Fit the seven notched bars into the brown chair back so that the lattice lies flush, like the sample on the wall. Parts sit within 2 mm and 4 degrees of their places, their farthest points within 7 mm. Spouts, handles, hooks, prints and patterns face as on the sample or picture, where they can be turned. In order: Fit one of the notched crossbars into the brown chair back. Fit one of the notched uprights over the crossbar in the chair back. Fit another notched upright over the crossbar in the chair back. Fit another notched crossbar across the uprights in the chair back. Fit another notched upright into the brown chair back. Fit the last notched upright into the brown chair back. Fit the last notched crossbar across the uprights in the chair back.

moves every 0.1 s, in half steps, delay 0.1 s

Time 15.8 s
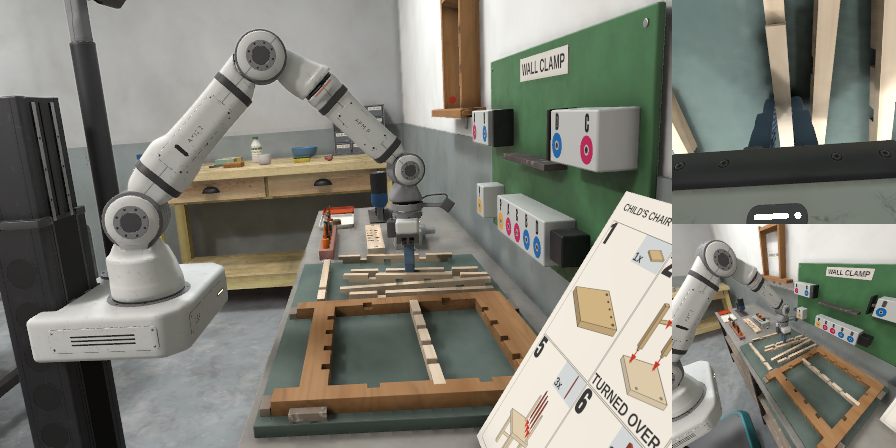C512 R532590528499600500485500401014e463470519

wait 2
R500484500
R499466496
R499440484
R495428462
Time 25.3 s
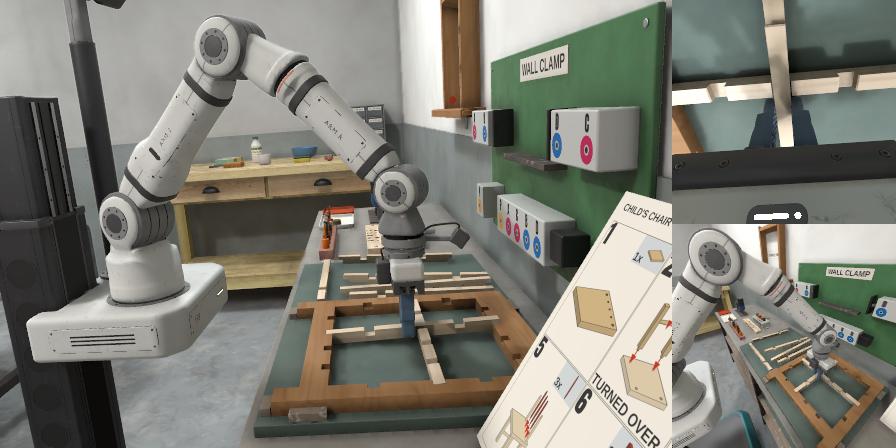C512 R520588448499600500498500400014e457470479

hold
hold
hold
R500498500
R500488500
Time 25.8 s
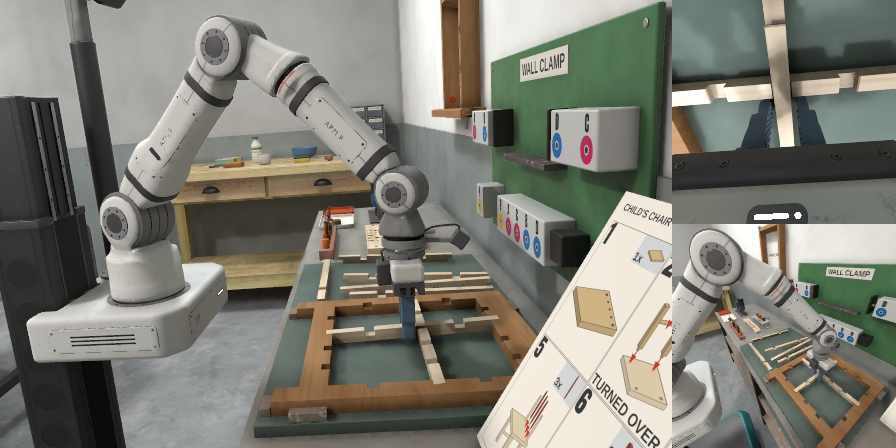C512 R520589448499600500498500400024e457470479

R500478500
R504472499
R510472500500500500476
R522478500
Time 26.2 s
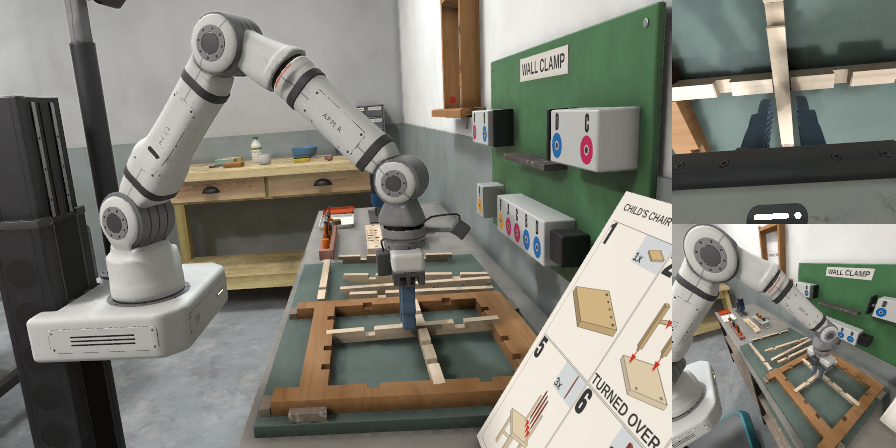C512 R521584448499600500498500400024e456468480

R536484499
R547494499
R547502501
R537508501
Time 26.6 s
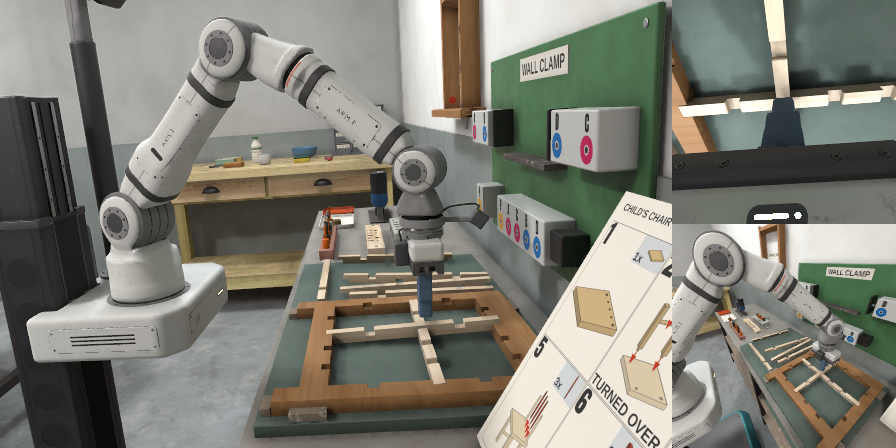C512 R529581448499600500498500400000e458470480

R524514499
R510518500
R504518499
R500518500
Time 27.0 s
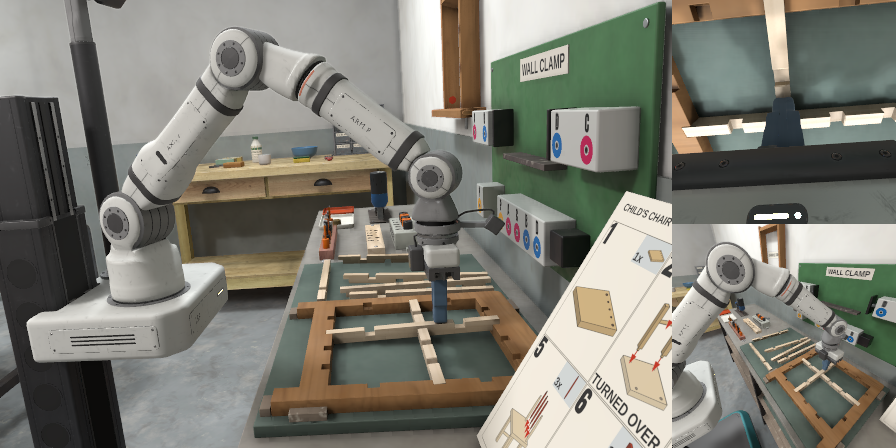C512 R533584448499600500498500400000e462475479

R500522500
R500528500
R498528500
R498528500
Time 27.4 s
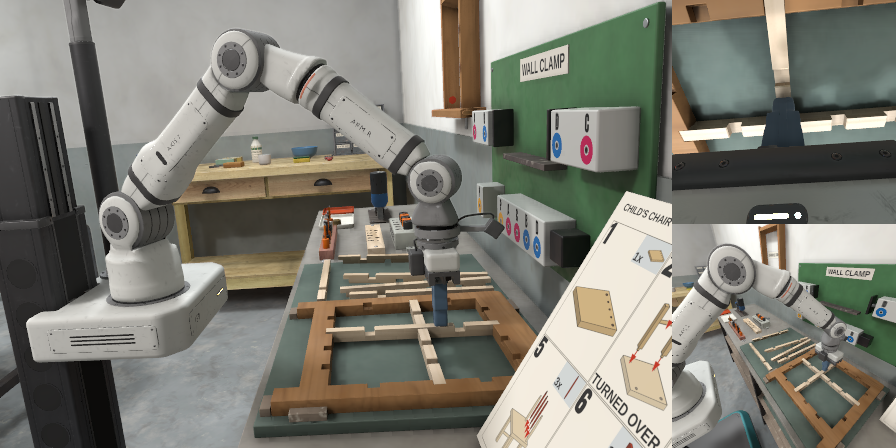C512 R534586448500600500498500400000e463476479

R498530500
hold
R498528500
R498516500
R498502500
R498488500
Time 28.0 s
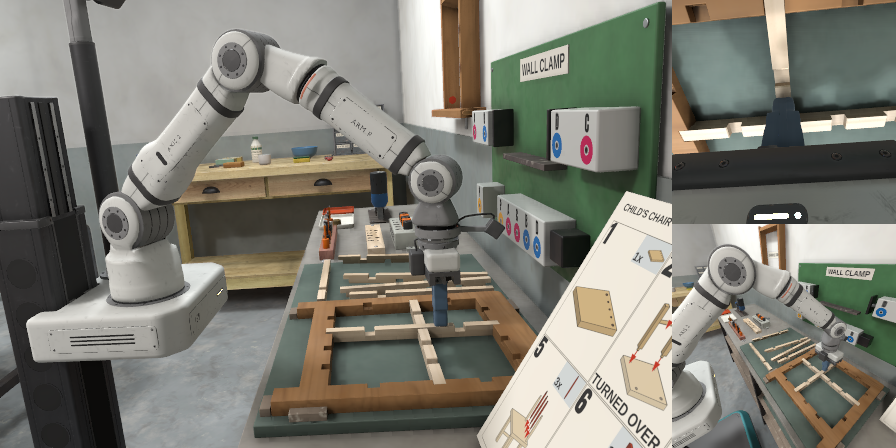C512 R534586448499600500498500400000e463476479

R498472500
R500466500
R500474500
R500486500
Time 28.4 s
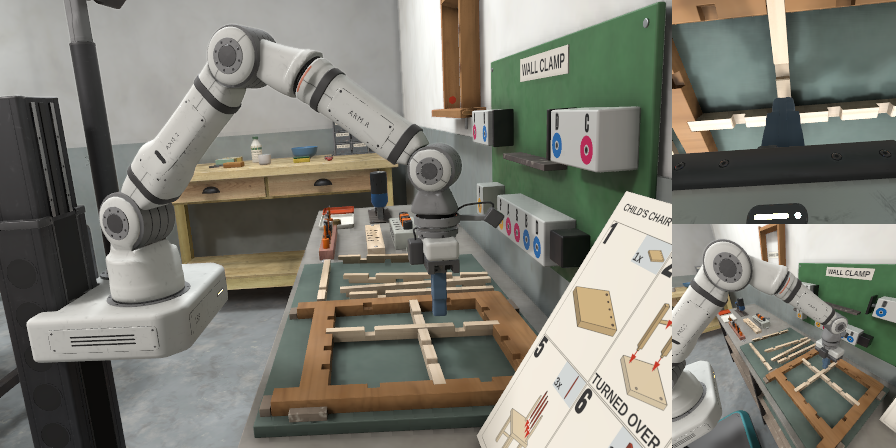C512 R533581448499600500498500400000e462474480

hold
hold
hold
R487504498
R475508499
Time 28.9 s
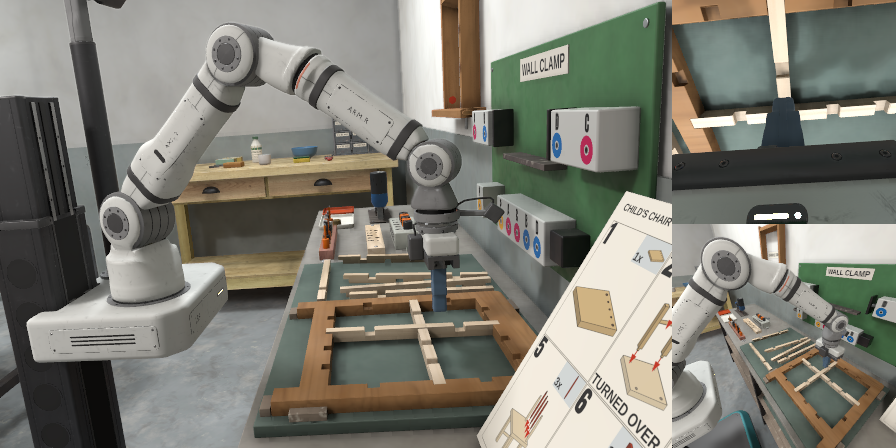C512 R533579448499600500498500400000e461473480

R465512501
R465516501
R474520501
R484522501
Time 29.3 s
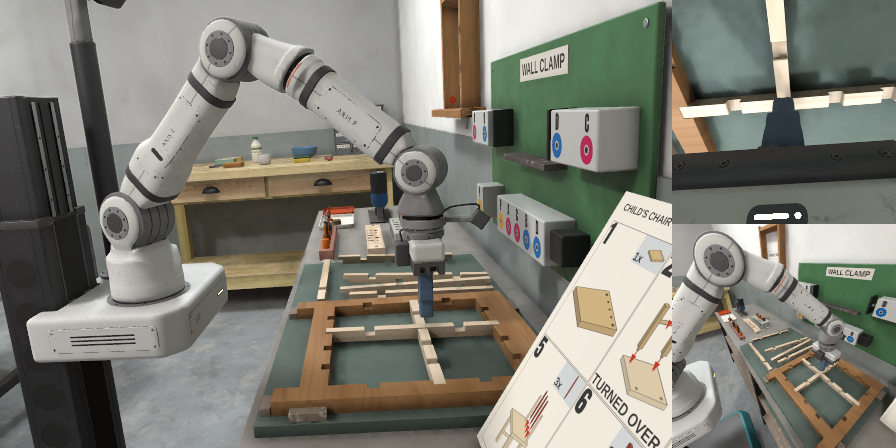C512 R527582448499600500498500400000e458470480

R494522501
R498522500
R500520500
R500526500
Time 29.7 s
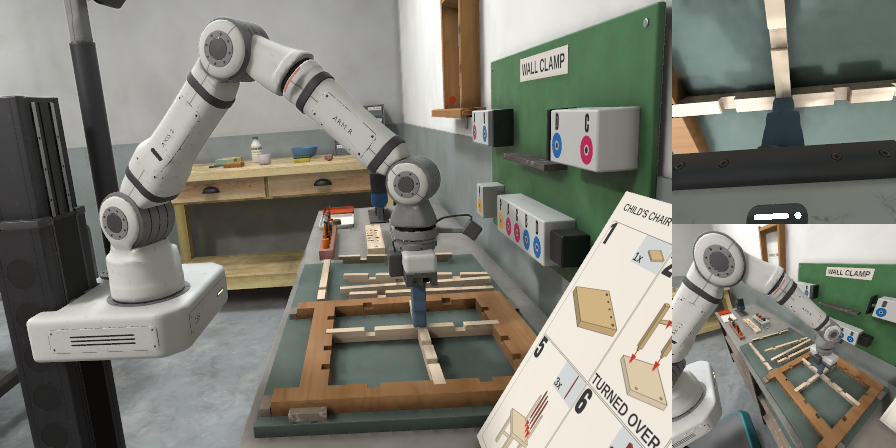C512 R525585448500600500498500400000e459471479

R500532500
R500536500
hold
hold
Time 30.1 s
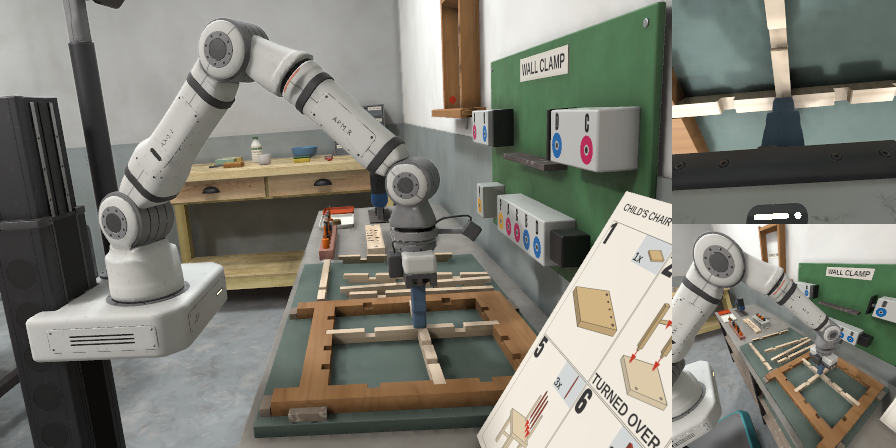C512 R525586448500600500498500400000e459471479

R500508500
R500484500
R500466500
R499456504500498500533
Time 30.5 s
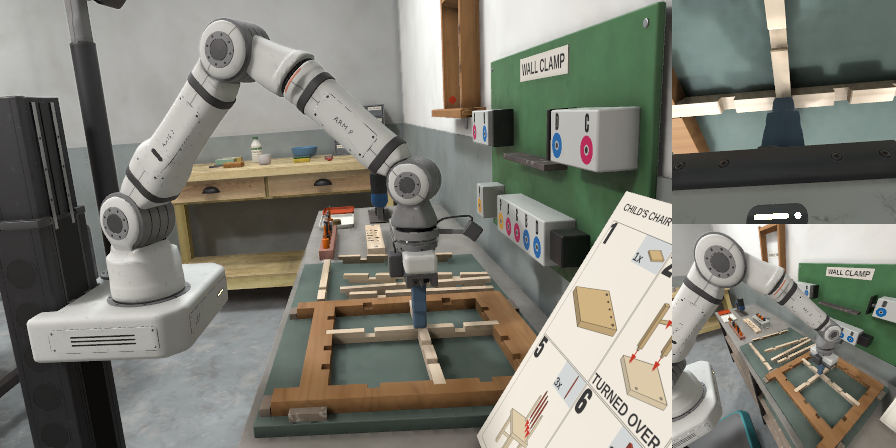C512 R525585448499600501498501400000e458471480

R500458529500494500500
R502460561500484500500
R501470589500460500500
R502486604500436500500
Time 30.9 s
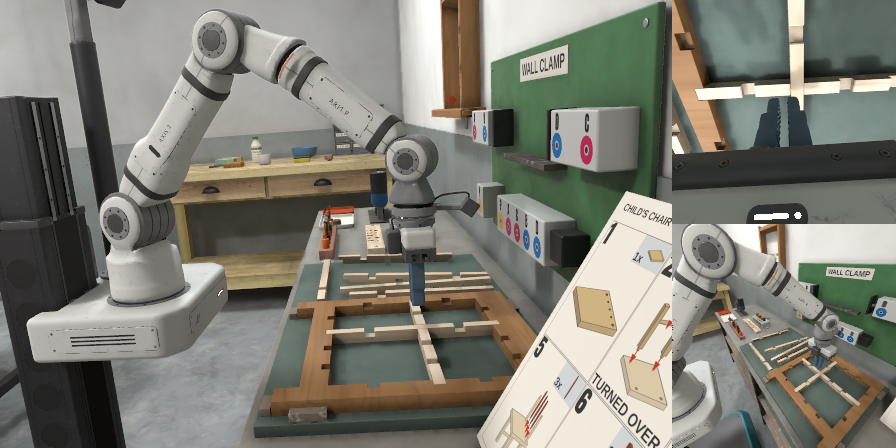C512 R525577452499600500501501400007e454466484

R502498604500420500500
R501500600500414500500
R501502596500414500500
R501502596502414500500
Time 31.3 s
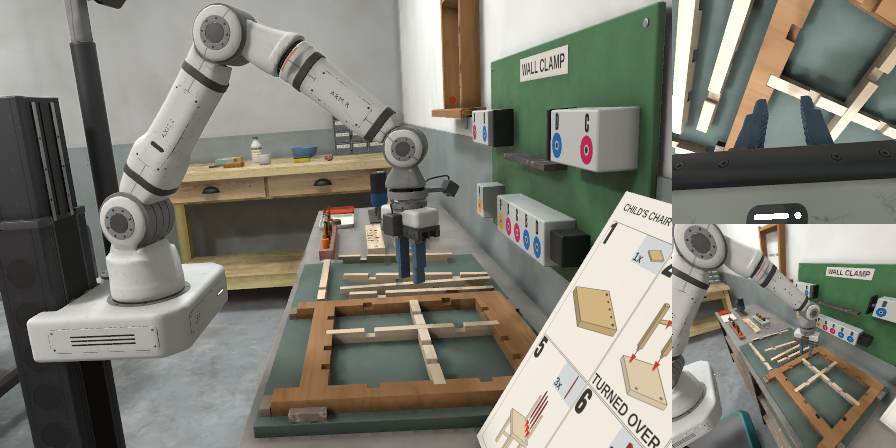C512 R526574476499600500555500416033e453462494

R501502598502412500500
R501502596500412500500
R503502595500414500500
R501502596500414500500
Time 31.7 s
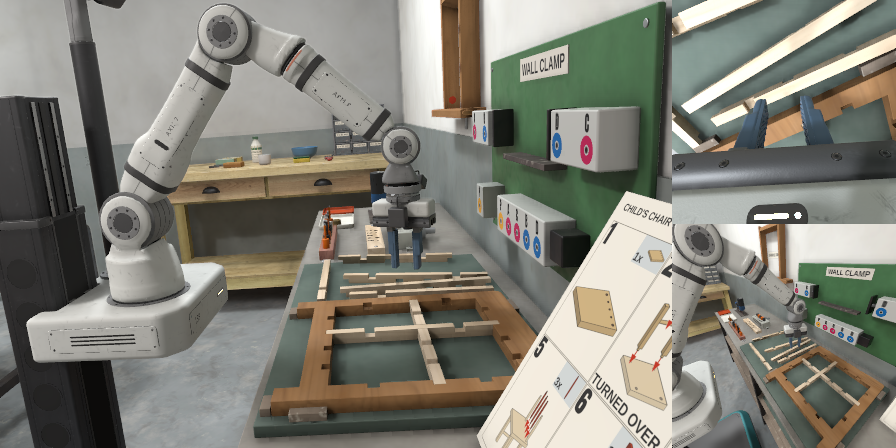C512 R526575496500600500594500466033e452461504

R501502596502414502500
R501502598502412502500
R503502597500412500500
R501502598500414500500
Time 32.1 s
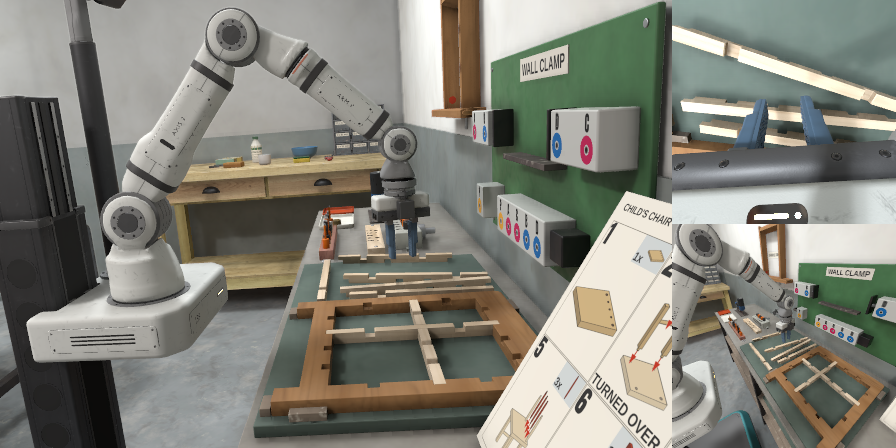C512 R527576517499600500596501529033e453461512

R501502596502414500500
R500502594502414500500
R500502594500418500500
R502502591500428500500
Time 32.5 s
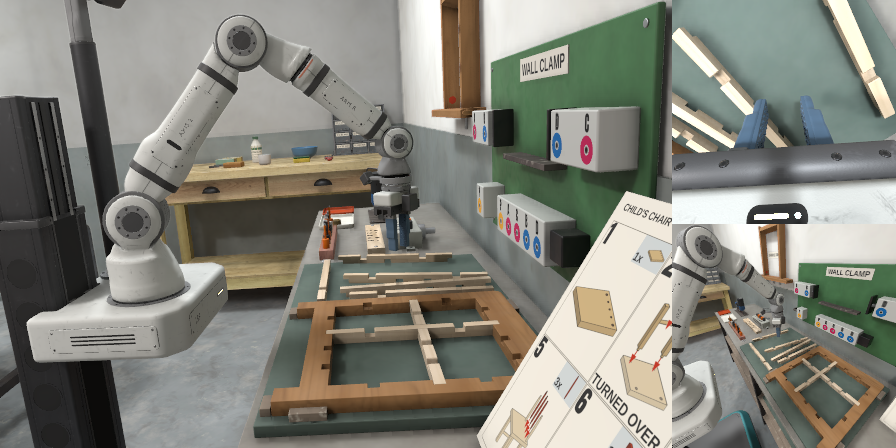C512 R527576537500600500559500580033e454463522

R502502581500446502500
R499502569502464502500
R500500551502480500500
R500500533
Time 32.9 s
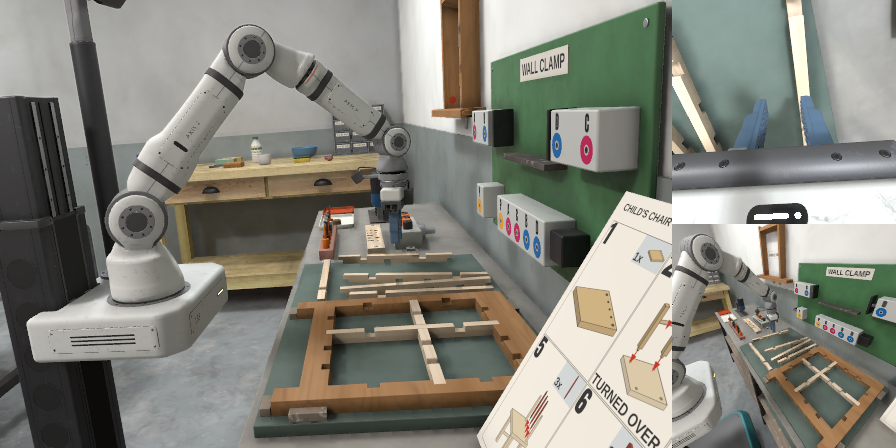C512 R527576555499600500521501598033e455466530

R501500514500498500500
hold
hold
hold
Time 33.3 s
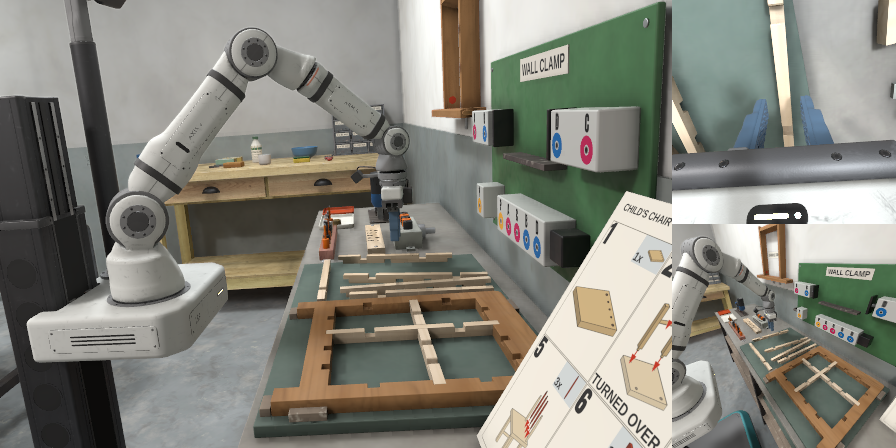C512 R528577559499600500517501598033e455467532

R500516500
R498536500
R498552500
R498554500
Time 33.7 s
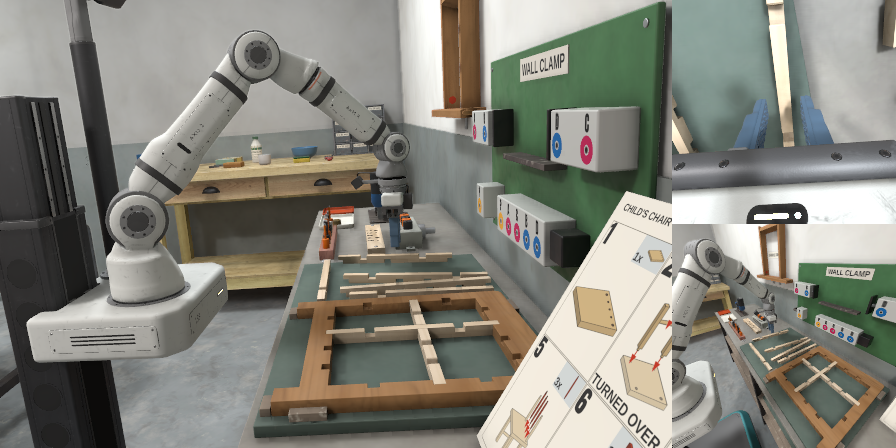C512 R527581559499600500518501598033e457468533

R500544500
R500530500
R500516498
hold
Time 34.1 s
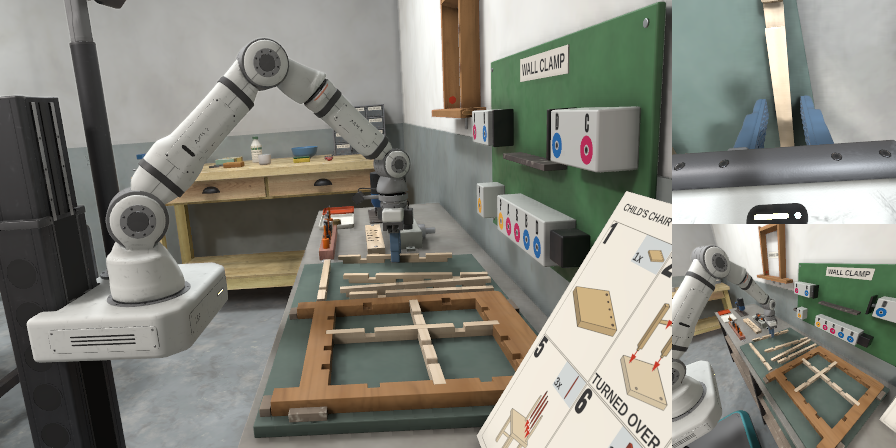C512 R527590559499600500518501598033e461472534

hold
R500498500500500500467
hold
hold
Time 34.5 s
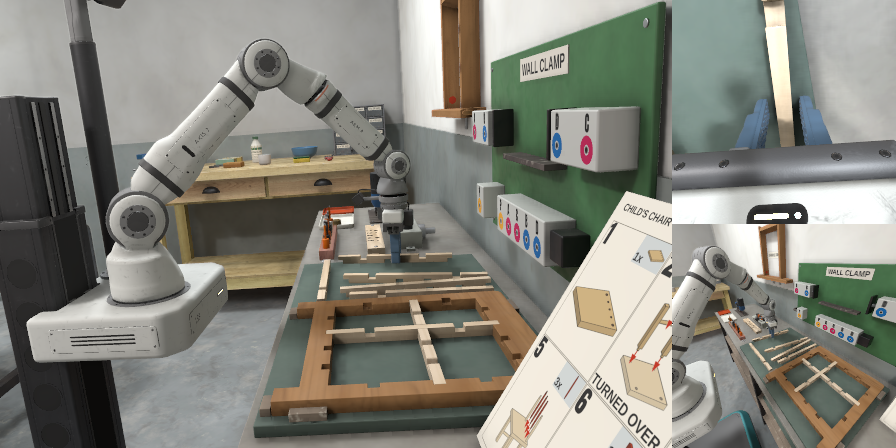C512 R527590559499600500518501598027e461472534

hold
hold
hold
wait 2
R498484500
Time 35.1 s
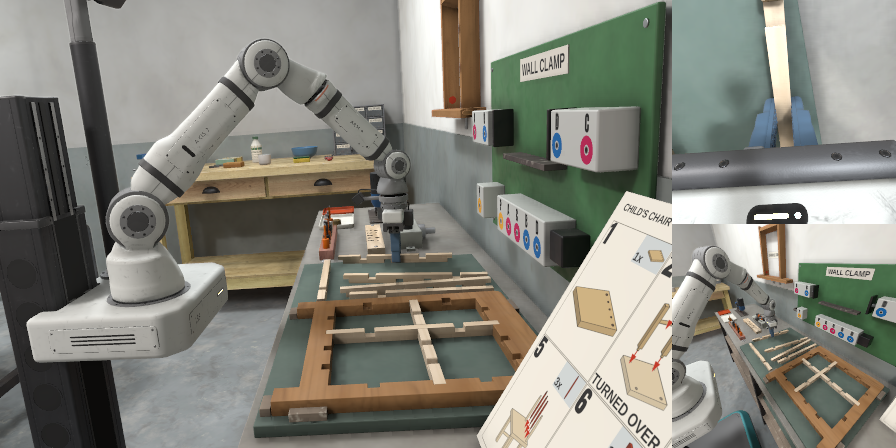C512 R528590559499600500518501598014e461472534

R500466498
R499440484500504500500
R499426462500512500500
R497440423500534500500
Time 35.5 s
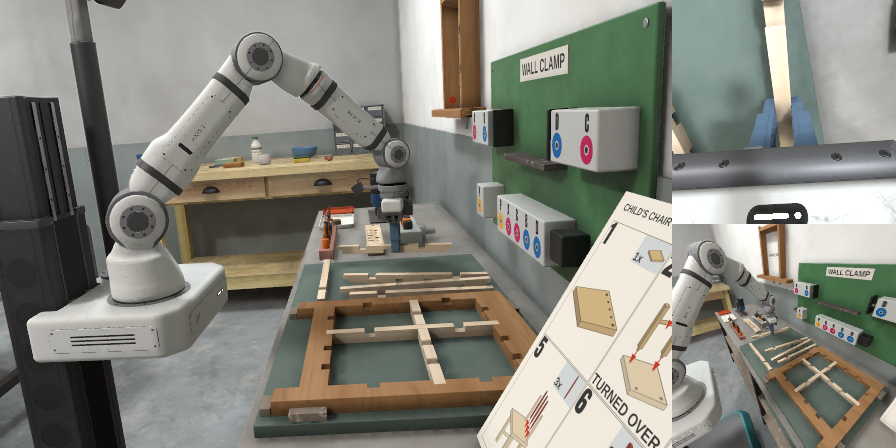C512 R527581557499600500520500598014e458469532

R494468389500558500500
R494490377500578500500
R493496381500588500500
R494500385500590500500
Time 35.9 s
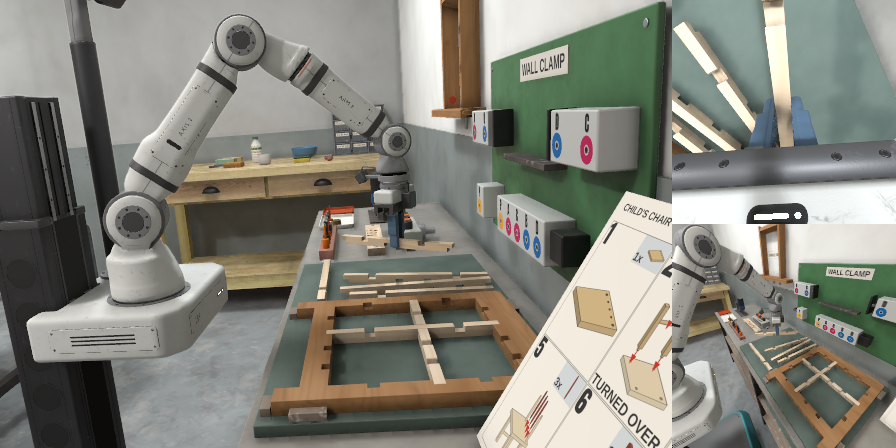C512 R526575534499600501561500579014e453462521

R495500383498590500500
R495500383498592500500
R494500385498592500500
R494500385500592500500
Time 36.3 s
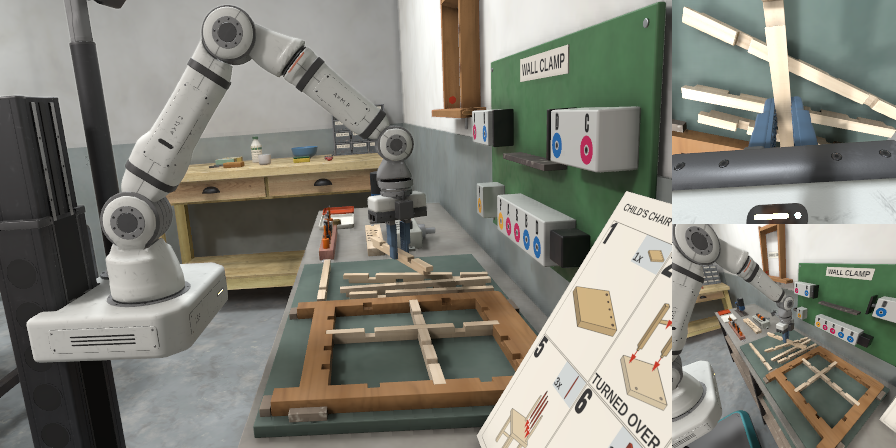C512 R525575510500600501597500523014e451460510

R493500383500592500500
R493500383498592500500
R494498385498590500500
R496498385500590500500
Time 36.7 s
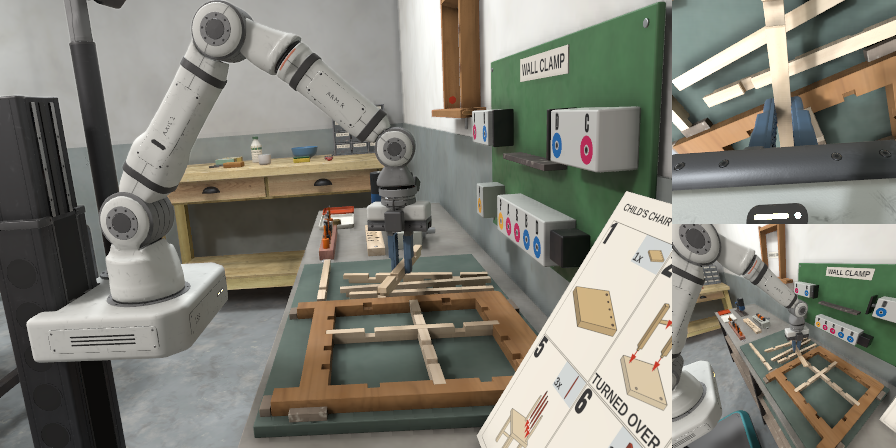C512 R523575485500600501590501457014e451460500

R495500383500592500500
R493502383498592500500
R494500385498590500500
R494498387500580500500
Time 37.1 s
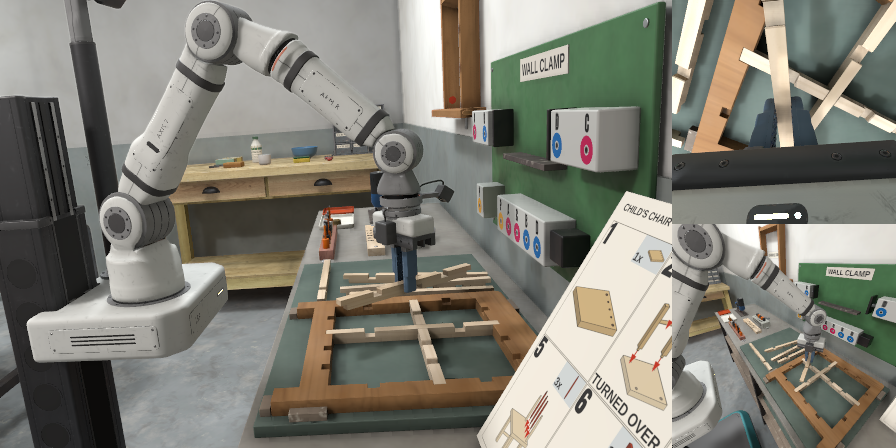C512 R522575460500600501544501410014e451462488

R494500387500566500500
R495506401498544500500
R494512420498524500500
R497518452500510500500
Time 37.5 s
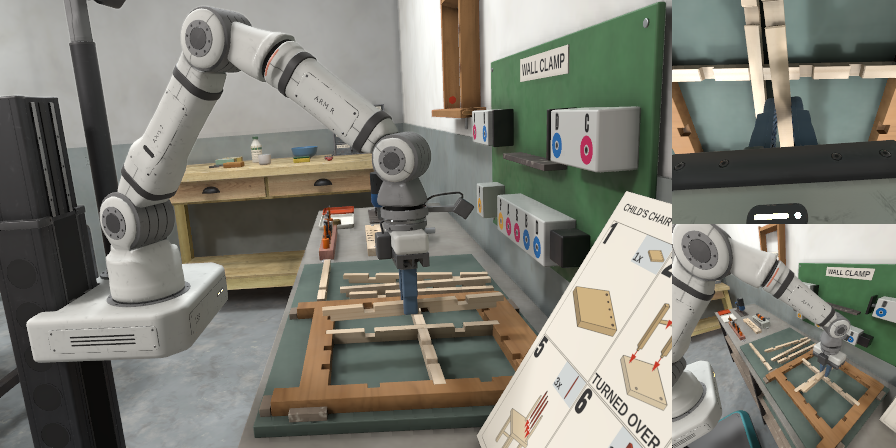C512 R520576438500600501503501400014e452466477

R500520478
R501518494
R500510500
hold
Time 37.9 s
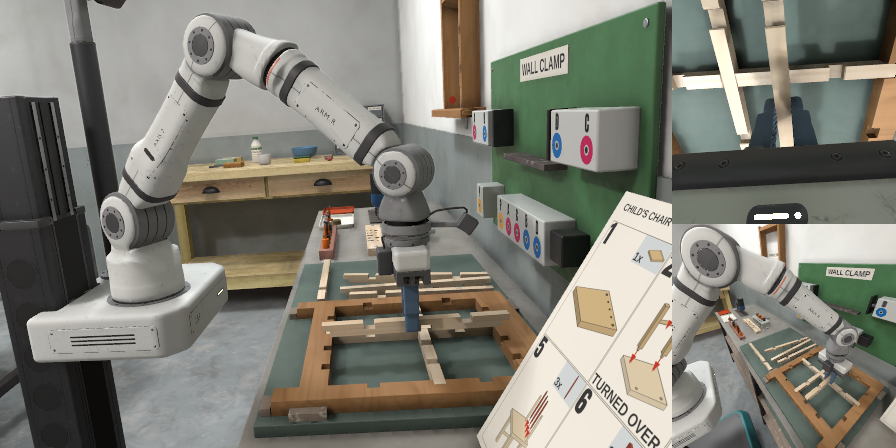C512 R520580433500600501500501400014e454470473

hold
hold
R502506500500502500500
R502514500500504500500
R500518500500504500500
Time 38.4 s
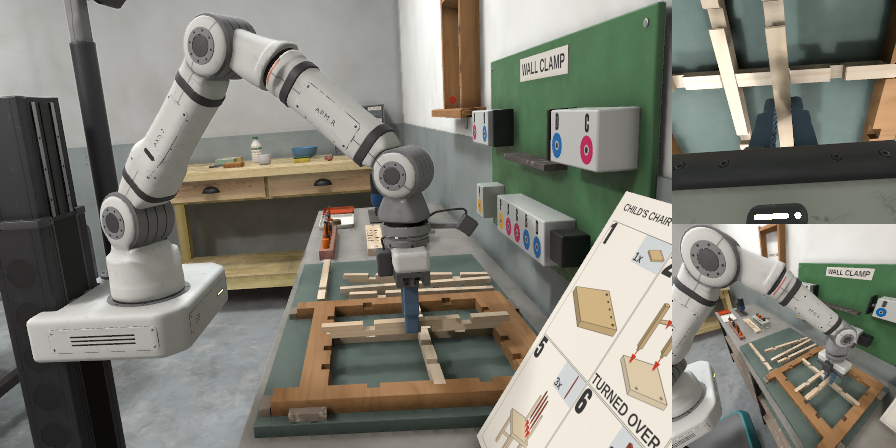C512 R520580433500600501500501400014e454470473

R500516500
R500514500
R500516500
R498516500
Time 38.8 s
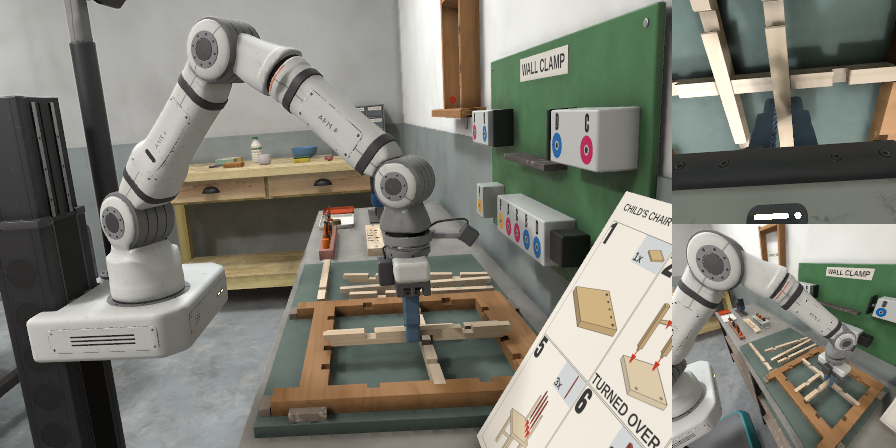C512 R520584433500600501498501400014e456472472

R498514500
R498518500
R498524500
R498530500
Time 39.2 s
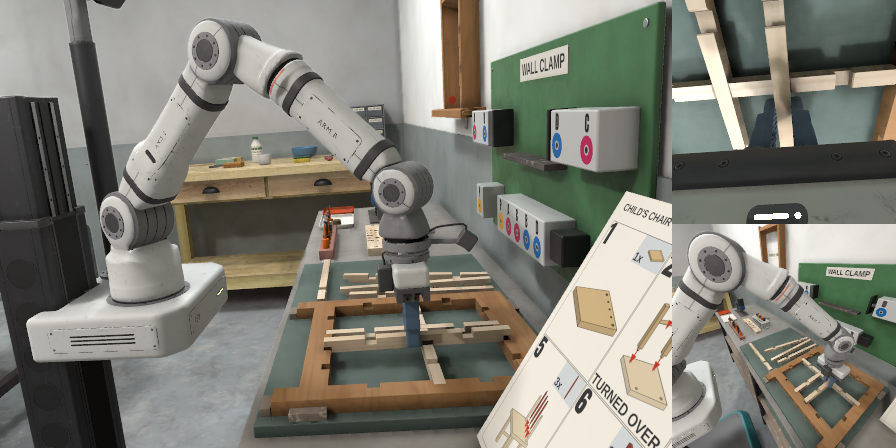C512 R520586433502600501498501400014e456472472

R498536500
R498536500
hold
hold
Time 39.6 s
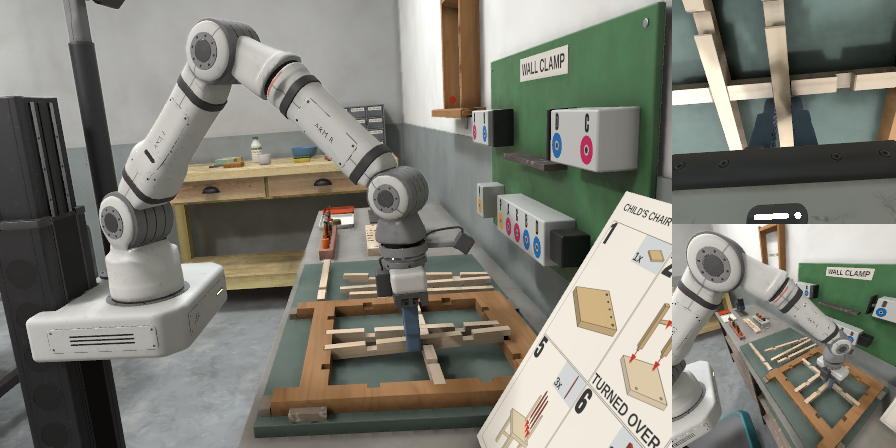C512 R520588433505600500498500400014e456472471

R498514500
R498502500
R498498500
R498496500
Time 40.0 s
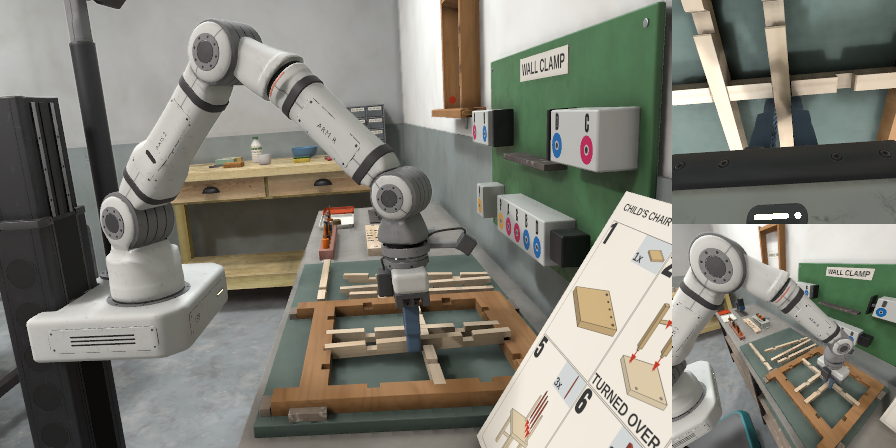C512 R520588433502600501498501400014e456473472

R498500500
R498502500499500506500
R498506500500500508500
R498510500
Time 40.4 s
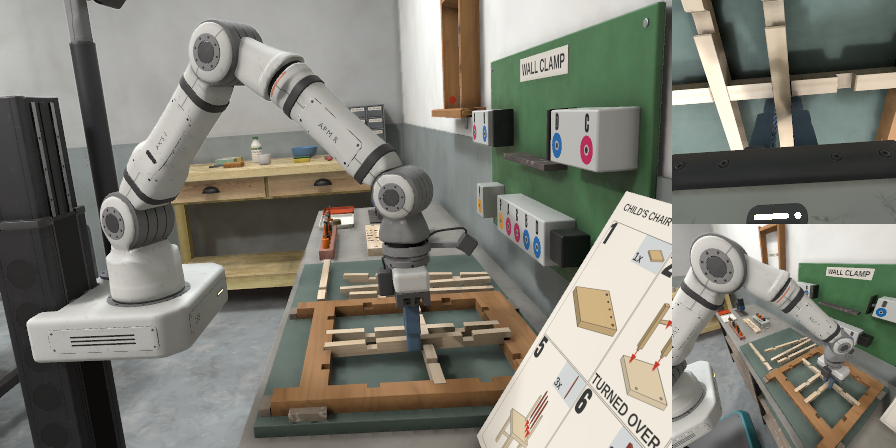C512 R520587433502600501498501400014e456473472

R498514500500500508500
R498520500
R498524500
R498528500502500508500
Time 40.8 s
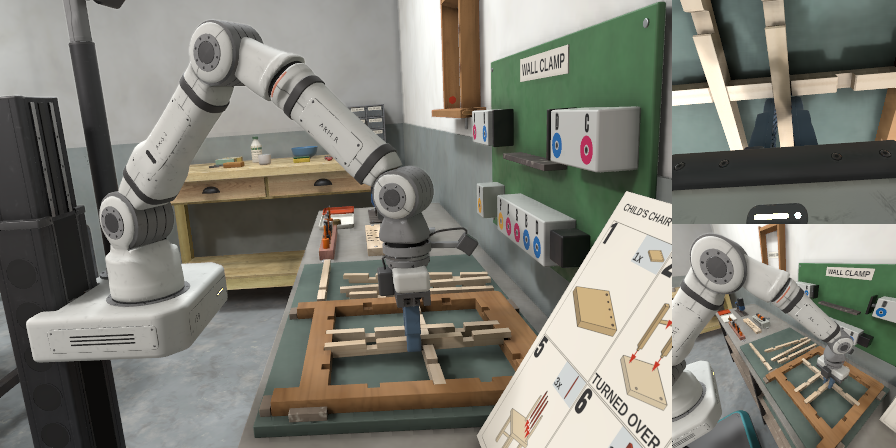C512 R520588433501600500498500400014e457473472

hold
hold
R498514500501500506500
R498504500
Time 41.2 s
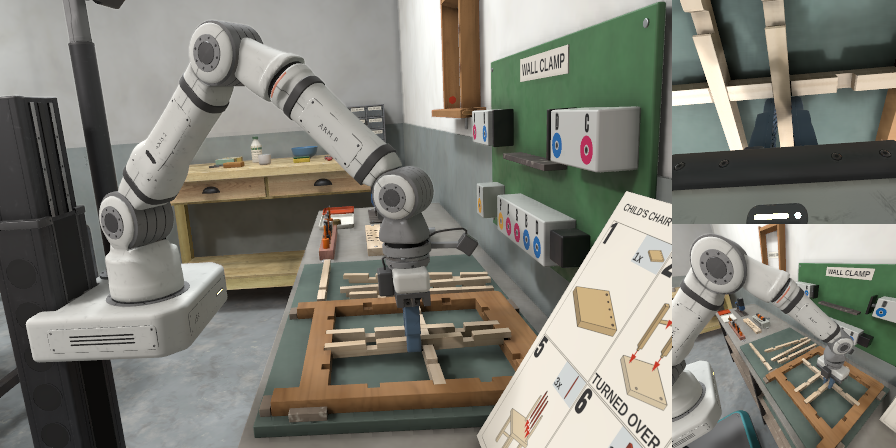C512 R520588433502600500498500400014e457473471

R496500501
hold
hold
R496502501
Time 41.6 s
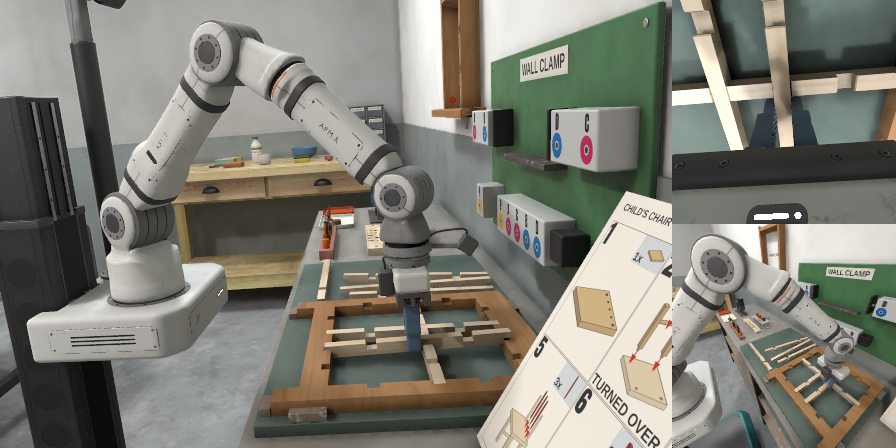C512 R520587433501600500498500400014e457473472

R496504501
R496508501
R498512500501500506500
R498516500
R498522500
R498526500
